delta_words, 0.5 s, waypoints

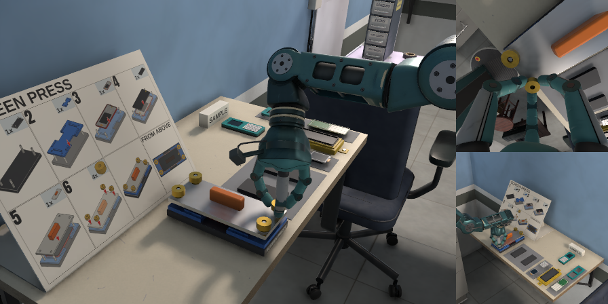R 109 487 675, 1 100 0, 10 0 99, 22, tips 0 -18 152, 18 10 152, -16 9 152. Base. Camera 1392, 1 49 87, 100 -3 0

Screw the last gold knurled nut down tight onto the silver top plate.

R near 1 cw 70 close 15t500508497i491496496m510492495
